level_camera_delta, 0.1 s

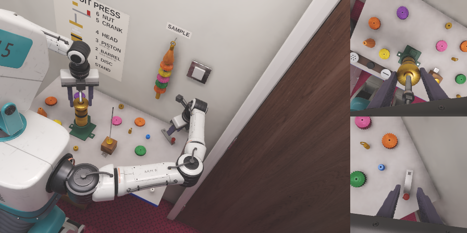R 246 1012 747, -15 97 21, 81 0 58, 42. L -172 883 724, 0 100 0, 96 0 27, 59. Base. Camera 1091, 19 76 62, 97 -24 0

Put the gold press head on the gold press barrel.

R500500500 L501505500500500500490 B500500500
